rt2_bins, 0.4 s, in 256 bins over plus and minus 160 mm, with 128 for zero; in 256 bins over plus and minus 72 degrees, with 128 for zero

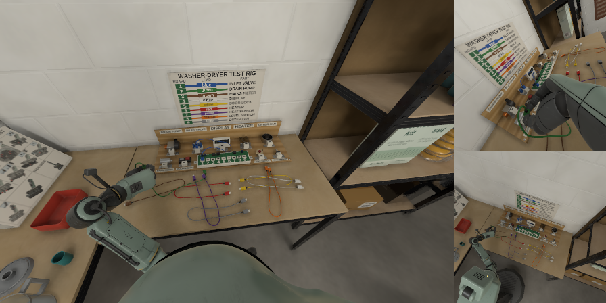R 606 205 1021, 88 13 -45, 7 -99 -15, 1, tips 17 43 147, 21 71 150, 8 54 76, -14 51 68. Base. Head -17 46. Camera 108 -23 1547, 67 -20 -72, -29 -96 0

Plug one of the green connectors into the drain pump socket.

0 93 92 86 129 133 130 255 128 128 128 128 128 128 128 128 128 128 128 128 128 128 128 128 128
